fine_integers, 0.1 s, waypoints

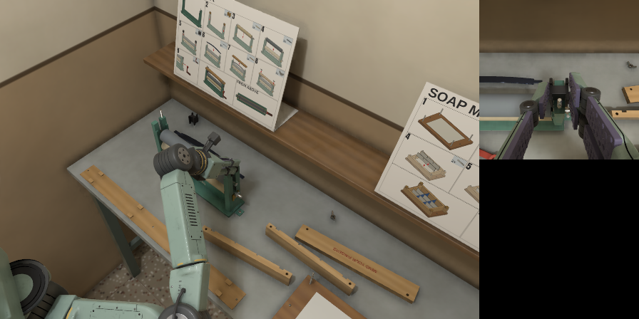R 805 110 1039, 71 20 -67, 27 -96 0, 24. Base. Camera 440 -553 1911, 34 57 -75, 84 -54 -2
80541,10962,103877,-27506,-3825,-12124,2448,0,0,0

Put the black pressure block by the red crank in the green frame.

80517,10991,100008,-27439,-3982,-12104,25,-10,68,-4
